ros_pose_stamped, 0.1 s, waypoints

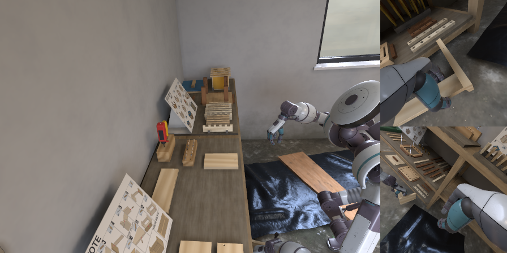R 467 -401 705, -12 0 -99, 95 30 -12, 7, tips 22 38 153, 24 78 155, 8 54 93. L 579 48 56, -28 -10 -95, -93 27 25, 48, tips 22 -23 153, 31 -92 154, 6 -92 155. Base. Camera 814 1095 1704, 14 -86 -49, -99 -11 -9
right_pose: {position: {x: 0.4675, y: -0.4005, z: 0.7049}, orientation: {x: -0.592, y: -0.803, z: 0.036, w: 0.051}}
right_gripper: {position: 0.0075}
right_thumb: {thumb_x: 0.0215, thumb_y: 0.0381, thumb_z: 0.1535}
right_index: {index_x: 0.0235, index_y: 0.0777, index_z: 0.1548}
right_middle: {middle_x: 0.0084, middle_y: 0.0543, middle_z: 0.0931}
left_pose: {position: {x: 0.5787, y: 0.0477, z: 0.0562}, orientation: {x: 0.604, y: -0.782, z: -0.047, w: 0.145}}
left_gripper: {position: 0.0484}
left_thumb: {thumb_x: 0.0217, thumb_y: -0.0231, thumb_z: 0.1530}
left_index: {index_x: 0.0307, index_y: -0.0915, index_z: 0.1544}
left_middle: {middle_x: 0.0064, middle_y: -0.0923, middle_z: 0.1545}
base: {forward: 0.0000, left: 0.0000, turn_left: 0.000}

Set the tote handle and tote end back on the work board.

right_pose: {position: {x: 0.4668, y: -0.4004, z: 0.7045}, orientation: {x: -0.592, y: -0.803, z: 0.036, w: 0.051}}
right_gripper: {position: 0.0078}
right_thumb: {thumb_x: 0.0216, thumb_y: 0.0379, thumb_z: 0.1535}
right_index: {index_x: 0.0239, index_y: 0.0781, index_z: 0.1551}
right_middle: {middle_x: 0.0081, middle_y: 0.0542, middle_z: 0.0934}
left_pose: {position: {x: 0.5767, y: 0.0465, z: 0.0544}, orientation: {x: 0.613, y: -0.783, z: 0.004, w: 0.109}}
left_gripper: {position: 0.0335}
left_thumb: {thumb_x: 0.0255, thumb_y: -0.0644, thumb_z: 0.1400}
left_index: {index_x: 0.0299, index_y: -0.0645, index_z: 0.1472}
left_middle: {middle_x: 0.0067, middle_y: -0.0771, middle_z: 0.1493}
base: {forward: -0.0010, left: -0.0004, turn_left: 0.000}
